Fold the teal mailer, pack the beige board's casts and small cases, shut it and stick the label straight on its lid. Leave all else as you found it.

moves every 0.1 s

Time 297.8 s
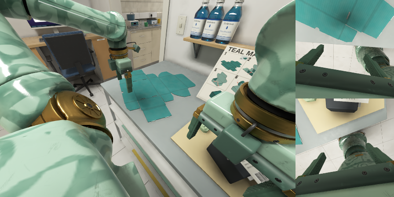C541 R531558272500600500552500415110e582510221 L470569356500600501552501415110e412494318 E558541

hold
R499496499e497491497 L499496499e502493498
R499489499e492476492 L499489499e504480495
R498481499501500499500e489467489 L498481499501500499500e505471495
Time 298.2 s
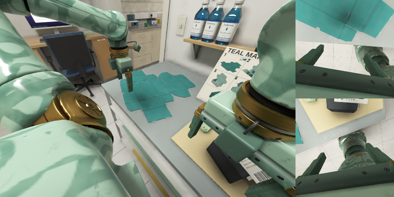C541 R532558272500600500552500415110e581508220 L471569356501600501552501415110e414493317 E558541

R498476498e488465489 L499477499e503469497
R500477499500500500500e489468490 L500478499500500500500e503472500
R502483501e492474492 L501483500e503477503
R502491501e495484496 L501490501e503485504
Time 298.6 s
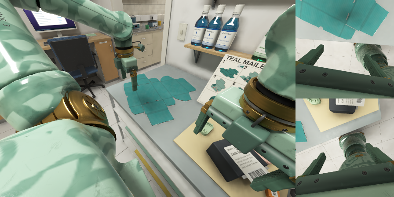C541 R537559275501600501552500415110e581503218 L476570359501600501552501415110e420490320 E558541

R501498500e498494498 Le502494502
R500501500500500501500e500499499 L500500500500500500500
hold
R500498500
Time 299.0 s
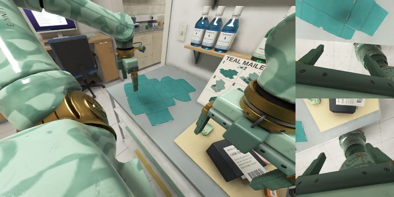C541 R537559275500600501552501415110e581502218 L476570359501600501552501415110e421489320 E558541

L500499499500500500500
hold
L500501499499499499500
L500502498498497497500e493508502
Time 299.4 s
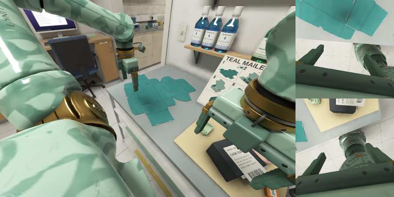C541 R537559276500600501552501415110e581502218 L476571359502600500553499416110e421489321 E558541

L502504497497496495500e489514504
L504506496496495494500e487518506
L506508494494493493500e484523508
L509510492492492491500e483528510
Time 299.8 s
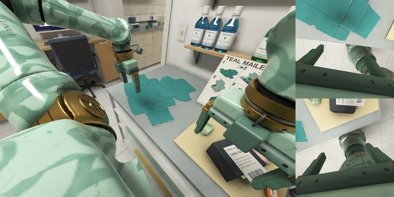C541 R537559275500600501552501415110e581502218 L478574357512599493560487421110e415497323 E558541

L514511490491493490500e484533513
L519511488490493490500e486538515
L524511486488494490500e490542518
L530509483487495490500e496544521
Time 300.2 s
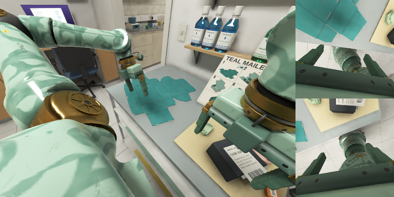C541 R537559275500600501552501415110e581502218 L488579351529593478564464432110e409513330 E558541

L535507480487497491500e503545523
L539503477487500492500e511544525
L542499474488502493500e519540526
L543495472489504495500e527534527
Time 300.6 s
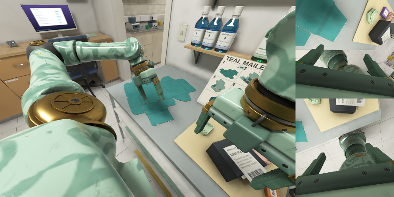C541 R537559275500600501552501415110e581502218 L506580341539583461558445440110e414533341 E558541

L541491470492507498500e535526528
R500500499 L540488469495508500500
L536486469498509502500e545511524
L531484471502510504500e548502521
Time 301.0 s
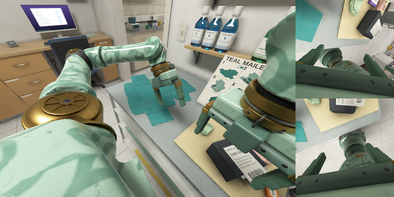C541 R537559275500600501552501415110e581502218 L523575328531582451551442436110e432542353 E558541

L527483473505509505500e549486516
L524483476508508505500e547477511
L519482480512507505500e544473506
L515482484514505506500e539469502
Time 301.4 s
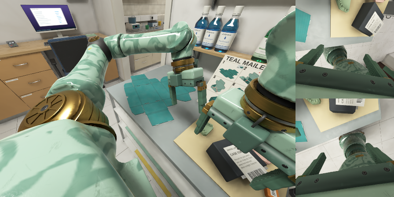C541 R537559275500600501552501415110e581502218 L533567318518591462548458423110e452533358 E558541

Re500499499 L512483488515503506500e534465497
L509484492516502505500e528464493
L507485496515500504500e522465490
L505486498515499503500e517468489
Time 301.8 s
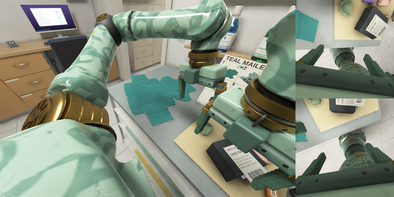C541 R537559275500600501552501415110e580502218 L537560315510598484549481415110e466517355 E558541

L503487499514498502500e514471488
L503488501512498502500e510474488
L502490502510498501500e507479489
L501493501507499501500
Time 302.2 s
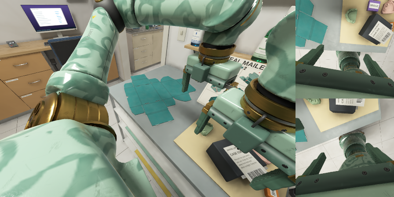C541 R537559275500600501552501415110e580502218 L538556316508600502552497415110e471506350 E558541

L500495500504499500500
L500497500502499500500
hold
hold
hold
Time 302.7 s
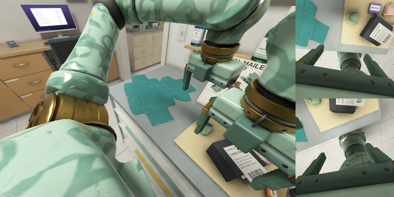C541 R537559275500600501552501415110e581502218 L538555316507600504553500415110e472504349 E558541

hold
hold
L499499499
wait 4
R498500499499501501500
R496500498499502502500
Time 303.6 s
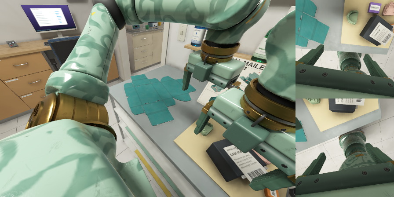C541 R537559275499600500552501414110e581502218 L538555316507600504553500415110e472504349 E558541

R494500497499504504500e502501498
R493500495498506507500e503500496
R490500494498507509500e505502495
R487500493497509511500e505502495
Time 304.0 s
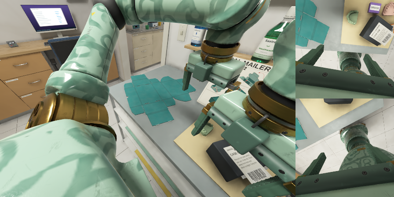C541 R533560273487599498543503410110e582503217 L538555316507600504553500415110e472504349 E558541

R486498493496512513500e506503494
R484496493495514515500e507504493
R481494493493515517500e507504493
R480491494492517518500e508505492
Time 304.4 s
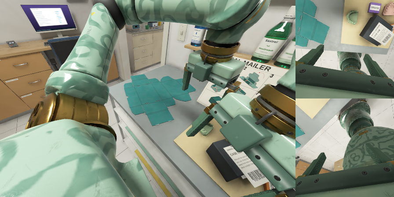C541 R525557270463593494521503402110e585504214 L538555316507600504553500415110e471504349 E558541

R479488495491520520500e509505490
R479485496489522522500e509504488
R479480499487524523500e510505487
R481475503485526525500e510507488
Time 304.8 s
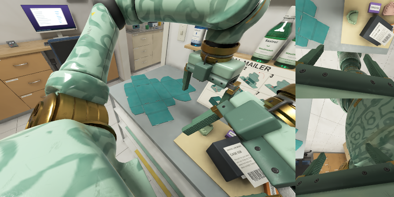C541 R516550269433574498487486402110e588506209 L538555316507600504553500415110e472504349 E558541

R484471506482527526500e510508488
R489469510480529528500e510508486
R496466515477530530500e511509484
R503464519474530531500e511510484
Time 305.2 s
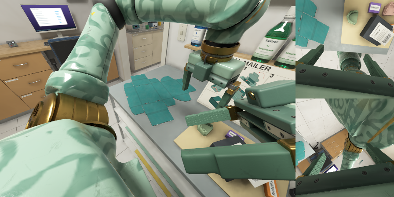C541 R513536275410541515463444426110e593509203 L538555316507600504553500415110e471504349 E558541

R510465523472531532500e509509485
R519468527470531534500e509510484
R530472529467530536500e509511482
R539478530465530538500e509511481 Le500499499
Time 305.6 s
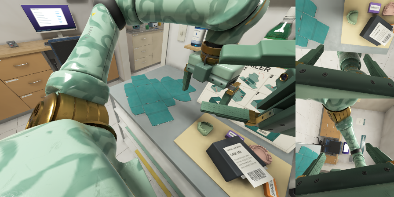C541 R524523287412507547482404480110e597513196 L538555316507600504553500415110e472504349 E558541

R545486529464529539500e509511482
R552496527463527541500e508511481
R558505524463528542500e506508481
R561514521463530539500e504503480
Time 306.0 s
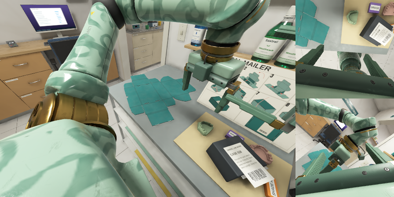C541 R547522299440496580546416530110e599516187 L538554316507600504553500415110e471503348 E558541

R561519516464531533500e502498481
R559522508466532527500
R556525498468532524500
R552527487469532524500
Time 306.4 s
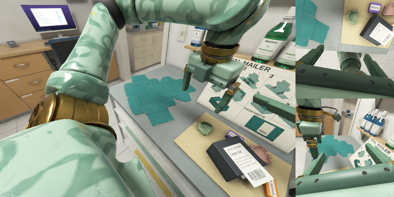C541 R573533301480524595589463528110e599514180 L538555316507600504553500415110e472503349 E558541

R546528477471531523500e495488482
R539528469472531522500e495490485
R532527463473530521500e494489487
R525524458475528520500e494489485
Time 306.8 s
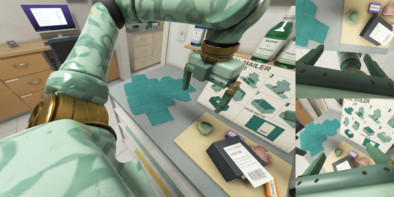C541 R589545286506559580600502491110e597509172 L538555316507600504553500415110e471503348 E558541

R518522454477527518500e494491487
R513519452478526516500e494491486
R508515452479524514500e494492489
R503511453480521512500e495494490
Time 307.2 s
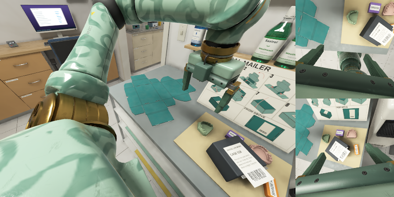C541 R594554265514584553586517451110e595506166 L538555316507600504553500415110e471503349 E558541

R500508455481519510500e495494491
R499504457482517509500e495494491
R497502460484515507500e494493492
R496500464486513506500e495495493
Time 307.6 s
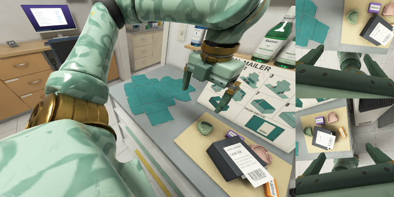C541 R593556247512595527568512428110e593504161 L538555316507600504553500415110e471503348 E558541

R496498468487511505500e497497494
R496497472489509504500e497497495
R497497476491508502500e496496495
R497497481492506502500e497497497
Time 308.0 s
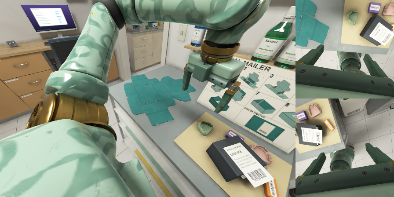C541 R592555235509599511557504418110e591503158 L538555316507600504553500415110e471503349 E558541

R497497485494504502500e498498498
R498498489495503501500e499499498
R499498492497502500500
hold
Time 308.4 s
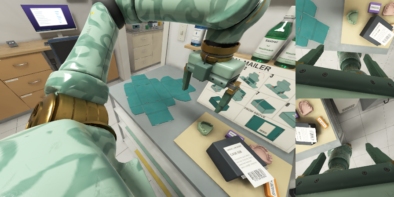C541 R591554231508600505553500415110e590502157 L538555316507600504553500415110e471503348 E558541

hold
R499500500
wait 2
B500501500
B499505501
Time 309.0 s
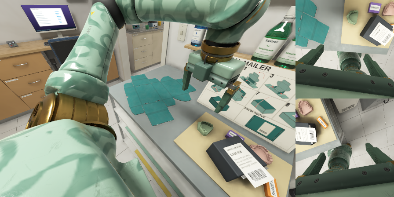C541 R591555231507600505553500415110e590502157 L538554316507600504553500415110e471503348 E558541

B498510503
B496516505
B495522506
B494527507
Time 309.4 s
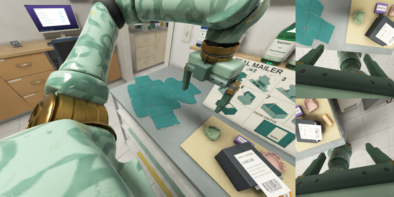C541 R591555231507600505553500415110e591502155 L538554316507600504553500415110e473503348 E558541

B493532509
B491536510
B490540511
B490544512
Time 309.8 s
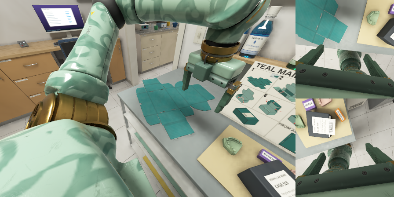C541 R591555231507600505553500415110e592502154 L538554316507600504553500415110e474503347 E558541

B489548513
B488550514
B488552515
R499499499 B488554515
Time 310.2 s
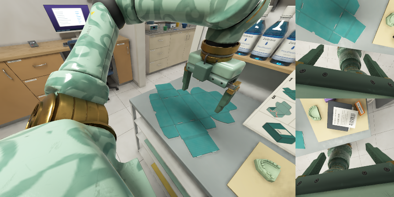C541 R591555231507600505553500415110e592502154 L538554316507600504553500415110e474503346 E558541

B487555515
B487555516
B487555516
B487555515
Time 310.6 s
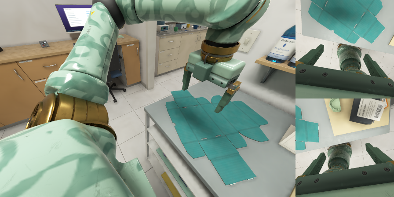C541 R591555231507600505553500415110e592502153 L538555316507600504553500415110e474503346 E558541

B488553514
B488551514
B488548514
B489545513
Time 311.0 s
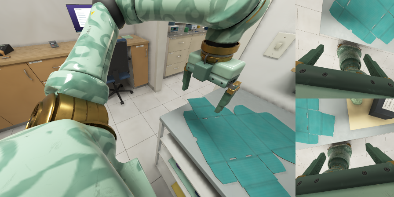C541 R591555231508600505553500415110e592502154 L538555316507600504553500415110e474503346 E558541

B491542512
B492538510
B492533509
B493529508
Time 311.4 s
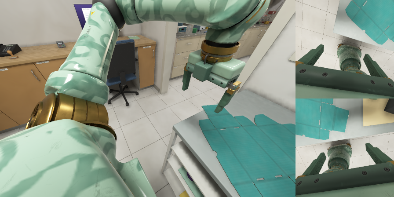C541 R591555231508600505553500415110e591502155 L538555315507600504553500415110e473503347 E558541

B495524507
B496518505
B497512503
B499507502
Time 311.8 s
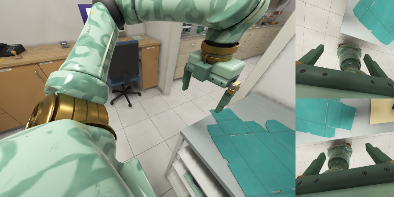C541 R591555231508600505553500415110e591502156 L538555316507600504553500415110e472503348 E558541

hold
hold
hold
hold
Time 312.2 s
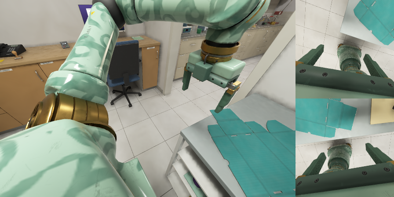C541 R591555231507600505553500415110e590502157 L538555316507600504553500415110e471503349 E558541

hold
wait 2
E494501
E475503
E445507
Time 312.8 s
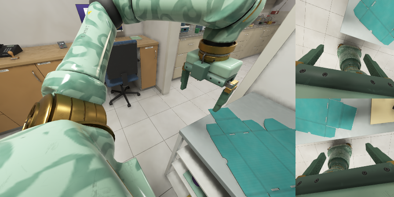C541 R591555234507600505556500417110e593502159 L535554317507600505556500417110e468503348 E557541

E412512
E383516
E364518
E356519
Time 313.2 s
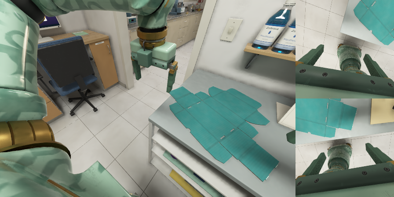C545 R580553275504600508587500450110e615501209 L494553325505600507586500450110e420502323 E531545

E360518
E376516
E403513
E438508
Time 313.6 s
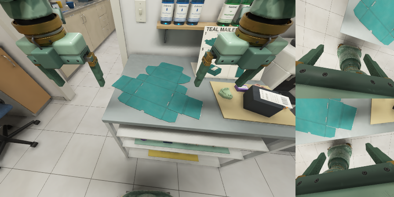C549 R545552313499600509600500504110e609500276 L445552310500600509600500504110e383501268 E498549

hold
hold
hold
hold
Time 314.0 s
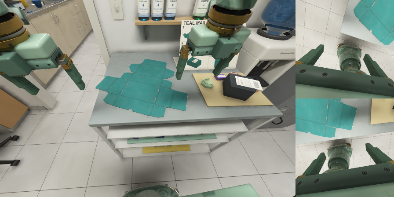C550 R535552318498600509599500515110e603500288 L437552304499600508599500515110e380500256 E492550

hold
hold
R490513512499504500496 L504506503501508500500
R481526525499507500492 L507512508502516500500
R477531531499508500500 L507514511502519499500
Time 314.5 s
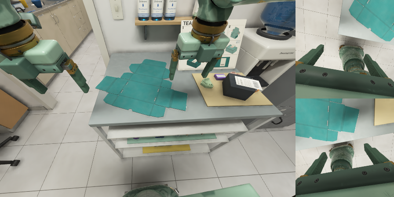C550 R530559325499600507600500508102e598501293 L439555306500599510600500499110e380503258 E492550

R477531530499509500496 L508514510502519499500
R477530528499509501500 L508513508503519500500
R477530529499508501496 L508513508503518500497
R477531530499508500500 L508514509502518499500
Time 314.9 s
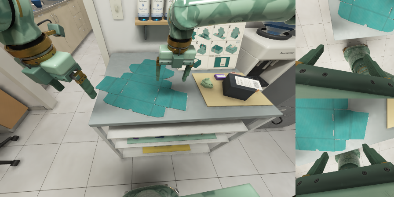C550 R520573339500600504600500495094e585507304 L442562310504599513595500470110e380509263 E492550

R477531530499509500496 L508514509502519499496
R477530529500509501500 L508513508503519500500
R477530529500509501496 L508513508503518500500
R477530529499509501500 L509513508502518499500
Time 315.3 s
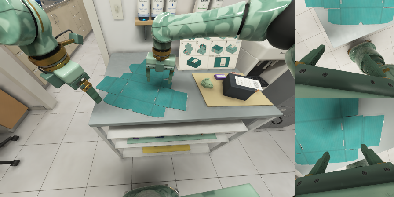C550 R510587352500600501598500481086e571516312 L445568314508599514583502444106e380516268 E492550

R477531529499508501497 L508514509502518499500
R479533528500507500500 L508514509503518499500
R483536526500507500500 L508513508503519500500
R489540520500505501500 L508513508503519500497
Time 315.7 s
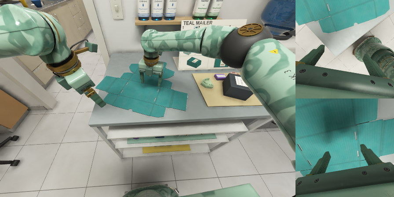C550 R502602363500600499596499471083e554530315 L449574319512598514563504423106e381523272 E492550

R496541514 L509513508502518499500
R500531508501501500500 L509513508502518499500
R500518503 L508513508503519500500
R500509500 L508513508503518500500
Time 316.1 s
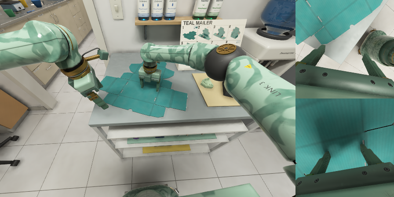C550 R501613367500600500595500469083e548540316 L453580323516598513538506408103e383530276 E492550

R500507499501500500500 L508514508502518499500
R500508500 L508514509502519499500
L508514509503519500497
L508514509503518500500
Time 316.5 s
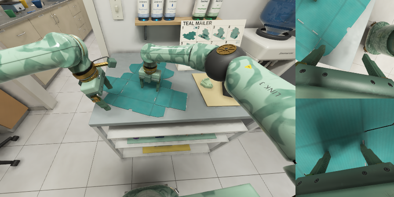C549 R501613367500600500595501469083e548541316 L456587327520597511510509401100e386537280 E492550

L508514510502518500500
L507514510502518499500
L507514509503518499500
L507514509503518500500
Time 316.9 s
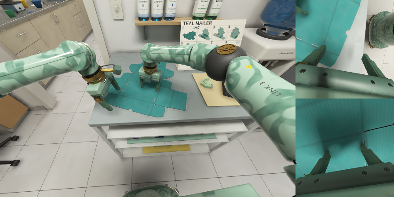C549 R501613367500600500595501469083e549541316 L459593331523597508482512402100e389543282 E492550

L508513508502517500500
L504508505501511500500
hold
L500500501
